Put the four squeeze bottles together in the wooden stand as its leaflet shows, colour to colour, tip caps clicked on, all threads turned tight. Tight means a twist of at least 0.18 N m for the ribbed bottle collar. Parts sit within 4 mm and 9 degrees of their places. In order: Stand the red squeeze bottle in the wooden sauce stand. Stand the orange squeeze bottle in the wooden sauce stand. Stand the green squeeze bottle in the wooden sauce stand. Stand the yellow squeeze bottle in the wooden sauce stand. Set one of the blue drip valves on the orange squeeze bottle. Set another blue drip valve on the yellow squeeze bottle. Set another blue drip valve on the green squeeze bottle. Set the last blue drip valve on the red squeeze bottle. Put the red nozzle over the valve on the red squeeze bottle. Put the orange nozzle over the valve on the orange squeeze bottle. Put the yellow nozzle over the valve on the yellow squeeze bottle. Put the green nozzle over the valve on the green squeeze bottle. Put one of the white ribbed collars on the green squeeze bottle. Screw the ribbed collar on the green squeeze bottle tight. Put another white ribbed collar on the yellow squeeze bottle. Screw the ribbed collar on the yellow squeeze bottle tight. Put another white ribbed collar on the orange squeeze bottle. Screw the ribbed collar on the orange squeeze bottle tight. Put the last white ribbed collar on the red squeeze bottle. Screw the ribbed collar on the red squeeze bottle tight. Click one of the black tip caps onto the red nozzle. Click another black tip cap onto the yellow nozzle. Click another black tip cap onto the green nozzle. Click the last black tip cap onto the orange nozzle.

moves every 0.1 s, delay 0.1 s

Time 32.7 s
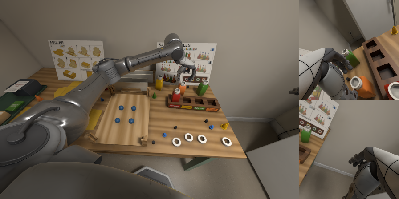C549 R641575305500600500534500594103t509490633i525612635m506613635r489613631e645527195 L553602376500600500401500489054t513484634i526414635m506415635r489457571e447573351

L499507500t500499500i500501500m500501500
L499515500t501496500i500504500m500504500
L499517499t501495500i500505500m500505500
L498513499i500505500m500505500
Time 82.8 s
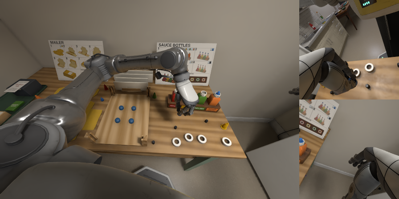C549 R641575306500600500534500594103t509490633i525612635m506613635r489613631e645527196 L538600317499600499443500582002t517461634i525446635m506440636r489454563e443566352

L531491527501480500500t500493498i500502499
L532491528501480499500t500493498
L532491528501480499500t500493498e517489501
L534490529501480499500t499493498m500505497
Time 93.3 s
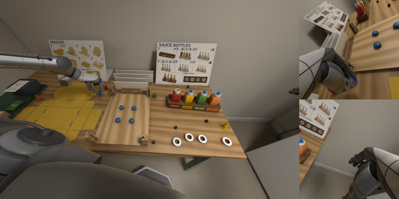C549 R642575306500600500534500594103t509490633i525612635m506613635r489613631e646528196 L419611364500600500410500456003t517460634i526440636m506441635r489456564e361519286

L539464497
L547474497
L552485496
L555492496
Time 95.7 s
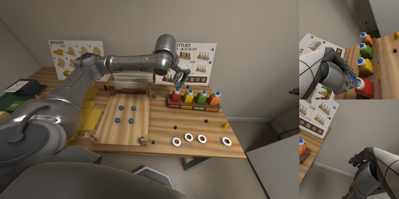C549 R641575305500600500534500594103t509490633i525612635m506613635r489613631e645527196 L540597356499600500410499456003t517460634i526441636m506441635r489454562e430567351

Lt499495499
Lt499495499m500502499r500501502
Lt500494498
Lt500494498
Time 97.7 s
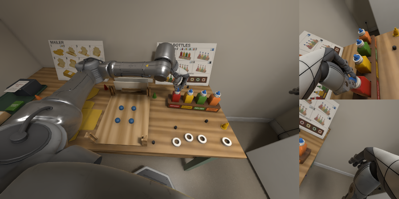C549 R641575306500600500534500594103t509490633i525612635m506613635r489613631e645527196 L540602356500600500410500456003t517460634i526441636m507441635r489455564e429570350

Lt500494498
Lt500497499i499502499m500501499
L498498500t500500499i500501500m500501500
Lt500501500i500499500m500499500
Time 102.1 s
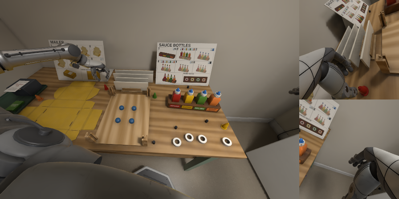C549 R642575306500600500534500594103t509490633i525612635m506613635r489613631e646527196 L415615393501600500419500442040t514477634i526421636m507421636r489456571e362543302

L499515499
hold
hold
hold
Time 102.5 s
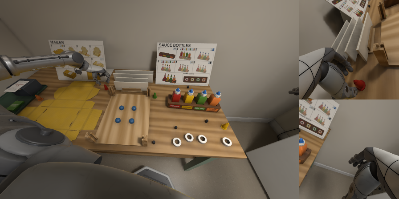C549 R642575306500600500534500594103t509490633i525612635m506613635r489613631e646527196 L414621394500600500419500441040t514477634i526421636m507421636r489456571e362545303

hold
L501499499
hold
L501499498
hold
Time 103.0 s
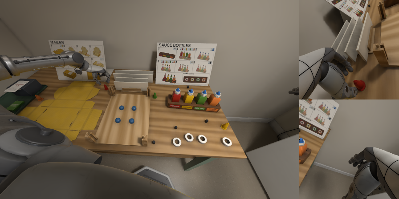C549 R642575306500600500534500594103t509490633i525612635m506613635r489613631e646527196 L415621394500600500419500441040t514477634i526421636m507421636r489456571e362545303

hold
L500501499t500498500i500503500m500501500
L500510499t501494500i500506500m500504500
L500520499t501493500i500507500m500506500
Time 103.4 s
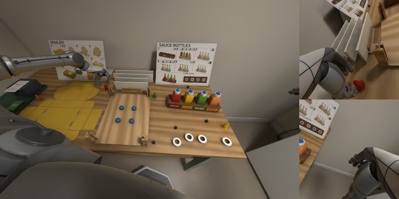C549 R642575306500600500534500594103t509490633i525612635m506613635r489613631e646527196 L415623393500600500419500441033t515473635i526425636m507424636r489456571e362546303

L500522499t501494500i500508500m500506500
L500518500t501495500i500508500m500506500
L500509499t501496500i500508500m500506500
L500503498t501495500i500508499m500506500
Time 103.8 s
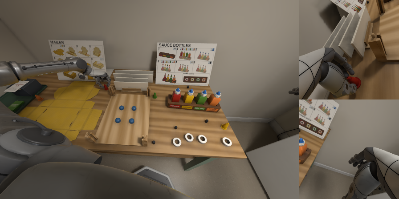C549 R642575306500600500534500594103t509490633i525612635m506613635r489613631e646527196 L415630393500600500419500441018t516467635i526435636m507431636r489456571e362550304

Lt501495500i500508499m500506500
Lt500500499i500502499m500506499
Lt500500499m500506499
Lt501495499i499503499m500501499
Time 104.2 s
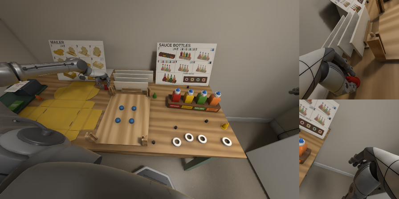C549 R642575306500600500534500594103t509490633i525612635m506613635r489613631e646527196 L415630393500600500419500441015t515468634i526437635m507437635r489456571e362550304

Lt501489498i499505499m500501499r500500499
Lt502487497i499506499m500501499r500500497
Lt501489497m500503498
Lt501490498i499507498r500500497
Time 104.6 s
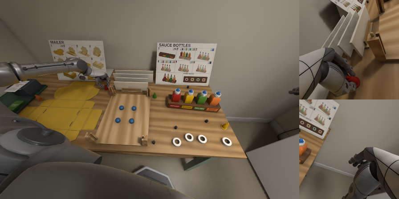C549 R642575306500600500534500594103t509490633i525612635m506613635r489613631e646527196 L415630393500600500419500441012t516465634i526437636m507436635r489456568e362550304

L500497500t501491498m500504499r500500497
L500486500t501490498r500500497
L500473499
L502458498t501490498r500499497
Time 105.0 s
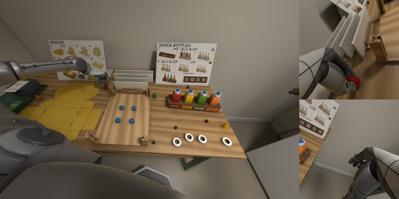C549 R642575306500600500534500594103t509490633i525612635m506613635r489613631e646527196 L415625393500600500419500441012t516465635i527438636m507437635r489456565e362547303

L506450497
L515449494500501500500t501490497r500499497
L524453492t501489496i498508497m500504498r500499498
L535461489t501487496r500499498
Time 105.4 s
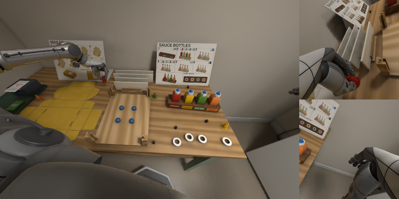C549 R642575306500600500534500594103t509490633i525612635m506613635r489613631e646527196 L420605392499600500419500442012t516465635i527438636m507437635r489455562e362539301

L543471487499501499500t501487496
L548481485t501487496r500499499
L551489484500501500500t501487496
L552494484500502500500t501487496e509512519
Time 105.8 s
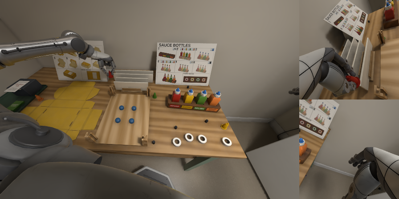C549 R642575306500600500534500594103t509490633i525612635m506613635r489613631e646528196 L440596386499600500418499443012t516465634i527438636m507437635r489454561e363540305

L552496484t501487496
L552496484t501487496
L553497483501501499500t501487496
L552496483t501487496i498509497
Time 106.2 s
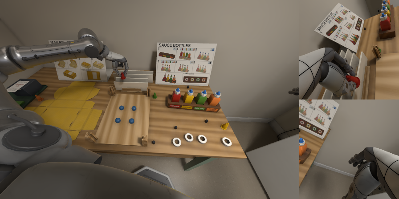C549 R642576306500600500534500594103t509490633i525612635m506613635r489613631e646527196 L462595380499600500417499444011t516465634i527438636m507437635r489454561e369547315

L552496483500502499500t501488496
L552496484t501488496
L552497484t501487496
L552497484500501499500t501487496
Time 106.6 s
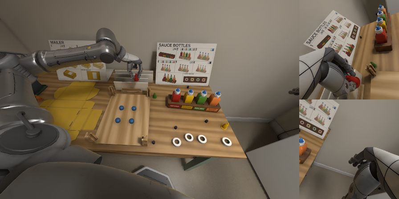C549 R642576306500600500534500594103t509490633i525612635m506613635r489613631e646527196 L486593372500600500416500446011t516465634i527438636m507437635r489454561e380555327

L552496484t501487497
L552496483500502500500
L552495483e546508529
L551496484
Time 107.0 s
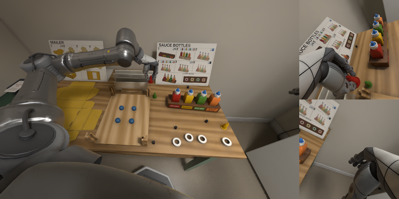C549 R642576306500600500534500594103t509490633i525612635m506613635r489613631e646527196 L505592366499600499415499447011t516465635i527438636m507437635r489454561e398560340

L551496484501501499500t501488497i497508498
L551496484t501490497m499503499
L550496484t501490497i498507497
L545497485t501489497i498508497
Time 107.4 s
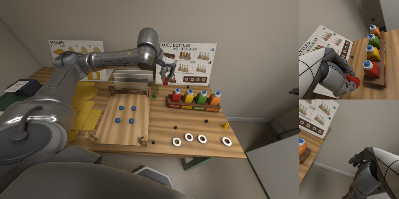C549 R642575305500600500534500594103t509490633i525612635m506613635r489613631e646527196 L527591360500600500415500448012t516465635i526438636m506437635r489454561e419563349

L538499487500501499500t501488497
L526503491t501487496i498509497m500504498
L515508494t501487496
L505506497t501489497i498509497m500503499
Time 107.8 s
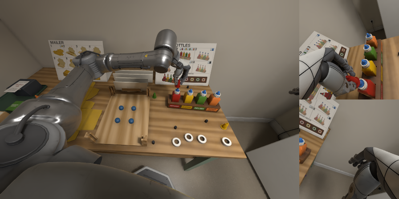C549 R641575305500600500534500594103t509490633i525612635m506613635r489613631e645527196 L540593356500600500414500449011t516465634i526437636m506437635r489454561e431565351

Lt501491497i498508497m500502499
Lt501491497
Lt500491497
Lt501490498i499507498
L499499500t500490498
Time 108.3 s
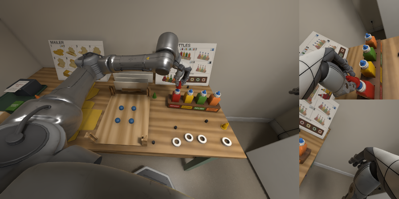C549 R641575305500600500534500594103t509490633i525612635m506613635r489613631e645527196 L540593356500600500414500449012t516466634i526438636m506437635r489454561e432565351

L499501500t500490498m501501500
L498503499t500490498
L498506498t500491497
L498509499t500491497m500503499
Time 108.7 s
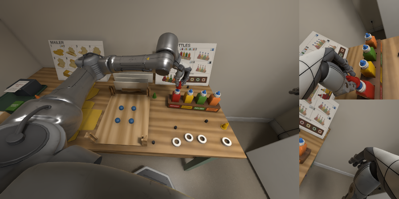C549 R641575305500600500534500594103t509490633i525612635m506613635r489613631e645527196 L540594356500600500414500449012t516465635i527438636m507436635r489454561e431566351

L499510499t500491497
L499510499500500501500t500491498
L499508499t500491497m500502499
Lt500491497
